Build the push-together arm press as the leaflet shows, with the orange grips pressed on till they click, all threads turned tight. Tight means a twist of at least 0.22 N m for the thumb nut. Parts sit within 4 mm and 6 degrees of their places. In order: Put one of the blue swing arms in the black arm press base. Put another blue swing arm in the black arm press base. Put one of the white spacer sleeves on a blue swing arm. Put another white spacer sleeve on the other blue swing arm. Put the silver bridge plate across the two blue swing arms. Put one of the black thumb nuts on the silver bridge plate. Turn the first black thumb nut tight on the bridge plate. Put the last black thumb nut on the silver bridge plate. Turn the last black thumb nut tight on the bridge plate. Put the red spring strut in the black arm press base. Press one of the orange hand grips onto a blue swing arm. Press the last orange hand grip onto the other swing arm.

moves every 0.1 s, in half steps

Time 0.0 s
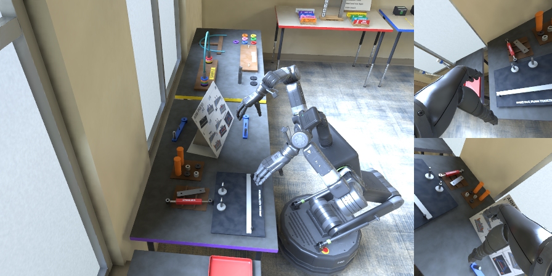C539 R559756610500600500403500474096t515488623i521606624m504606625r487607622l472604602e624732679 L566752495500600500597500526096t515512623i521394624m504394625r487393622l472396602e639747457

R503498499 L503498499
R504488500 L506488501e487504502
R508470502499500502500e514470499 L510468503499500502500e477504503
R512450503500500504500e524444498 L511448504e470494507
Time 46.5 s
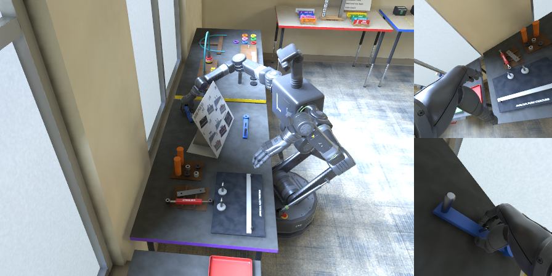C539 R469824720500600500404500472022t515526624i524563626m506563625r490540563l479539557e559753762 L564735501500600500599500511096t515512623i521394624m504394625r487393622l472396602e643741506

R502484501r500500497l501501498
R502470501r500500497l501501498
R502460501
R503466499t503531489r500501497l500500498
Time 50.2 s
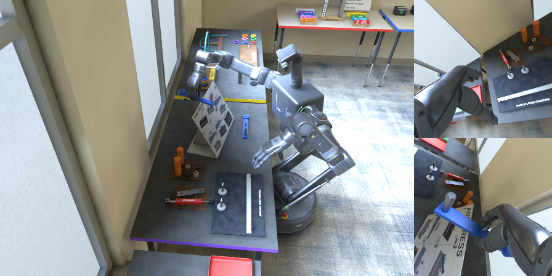C539 R488747641500600500448500415022t515526624i523563626m505563625r490543556l478542551e531730726 L564735500500600500599500511096t515512623i521394624m504394625r487393622l472396602e643741506

R544496396500470500500
R546498397500470500500
R550496397500468500500
R552496398497470501500e484492418
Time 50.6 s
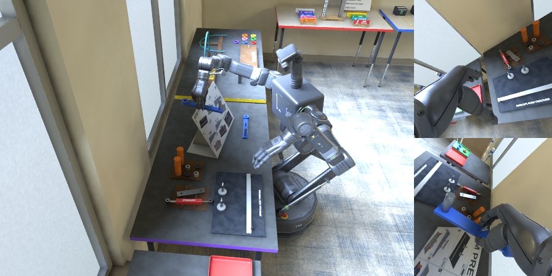C539 R496747620501600500467501406022t515526624i523563626m505563625r490543556l478542551e526729711 L564735500500600500599500511096t515512623i521394624m504394625r487393622l472396602e643741506

R554496399497470501500e490488419
R555498400497470501500
R558498400500470500500
R557498401500470500500
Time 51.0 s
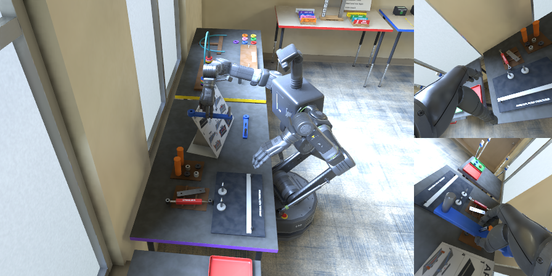C539 R507747600500600500486500401022t515526624i523563626m505563625r490543556l478542551e525727694 L564735500500600500599500511096t515512623i521394624m504394625r487393622l472396602e643741506

R561496403500470500500
R562498404498470499500e513496405
R566502407498470499500e518494404
R566506407497470501500
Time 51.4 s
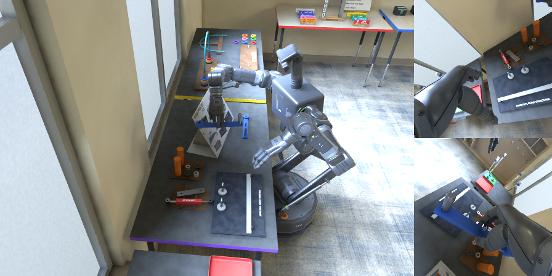C539 R518748580501600500507500400022t515526624i523563626m505563625r490543556l478542551e527727676 L564735500500600500599500511096t515512623i521394624m504394625r487393622l472396602e643741506

R569512409499470502500
R567516412499472502500e536494410
R568528415500472500500e544482419
R567538419498472499500e546482423
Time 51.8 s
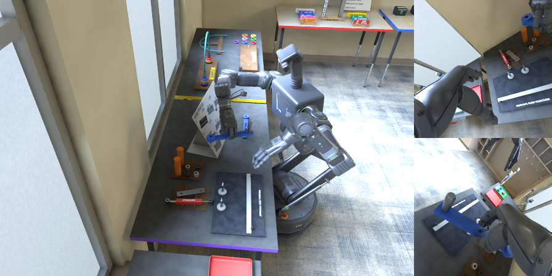C539 R531752562501600500526500404022t515526624i523563626m505563625r490543556l478542551e533726659 L564735500500600500599500511096t515512623i521394624m504394625r487393622l472396602e643741506

R562554428498476499500e540508426
R553568439497480501500e530530434
R537588457499486502500e516550454
R524600475499490502500e504558474
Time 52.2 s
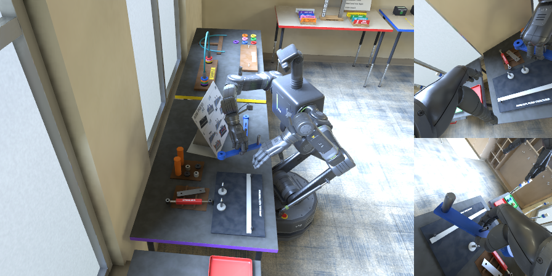C539 R541763550501600500539500408022t515526624i523563626m505563625r490543556l478542551e539730647 L564735500500600500599500511096t515512623i521394624m504394625r487393622l472396602e643741506

R512610491e493562489
R505610499e490564497
R502608504
R502596504
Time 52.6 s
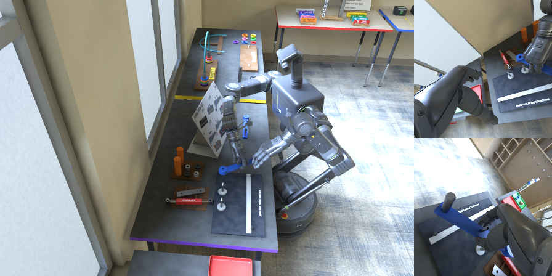C539 R543787548501600500542500409022t515526624i523563626m505563625r490543556l478542551e537742646 L564735500500600500599500511096t515512623i521394624m504394625r487393622l472396602e643741506

R502576504
R502552504
R501526503
hold
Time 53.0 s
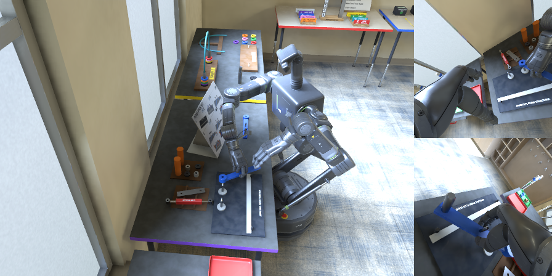C539 R543800548501600500542500409022t515526624i523563626m505563625r490543556l478542551e537750647 L564735500500600500599500511096t515512623i521394624m504394625r487393622l472396602e643741506

R501496503
hold
hold
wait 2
R501494505
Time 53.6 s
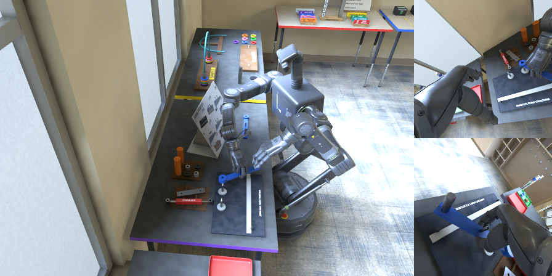C539 R543800548501600500542500409022t515526624i523563626m505563625r490543556l478542551e537750646 L564735500500600500599500511096t515512623i521394624m504394625r487393622l472396602e643741506

hold
hold
hold
R503498499502500497500
R505502496503500495500
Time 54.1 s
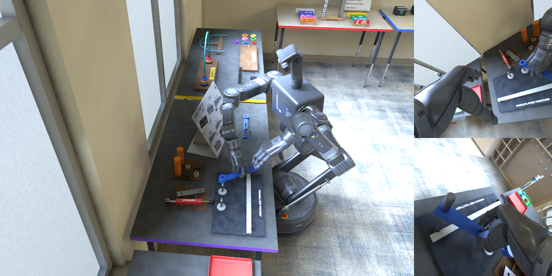C539 R543800548501600500542500409022t515526624i523563626m505563625r490543556l478542551e537750647 L564735500500600500599500511096t515512623i521394624m504394625r487393622l472396602e643741506

R504512498
R502518501501500498500
R501522503
R501522503
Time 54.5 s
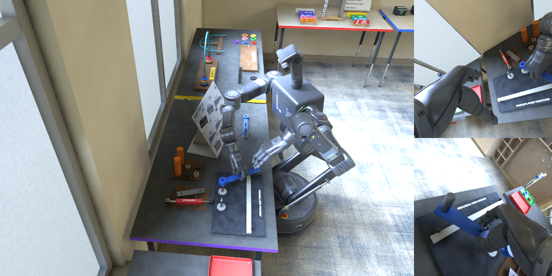C539 R544804548503600502542500409022t515526624i523563626m505563625r490543556l478542551e538753645 L564735500500600500599500511096t515512623i521394624m504394625r487393622l472396602e643741506

R501518503
R503514502
R503506502
hold
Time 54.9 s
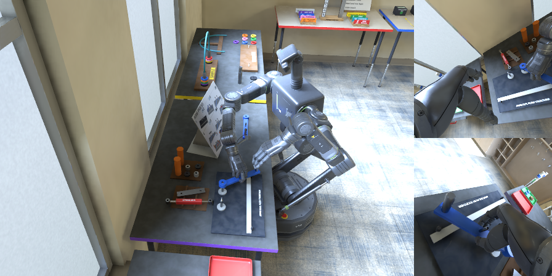C539 R544808547503600502542500409022t515526624i523563626m505563625r490543556l478542551e538755645 L564735500500600500599500511096t515512623i521394624m504394625r487393622l472396602e643741506

hold
hold
R501498503
R501504503
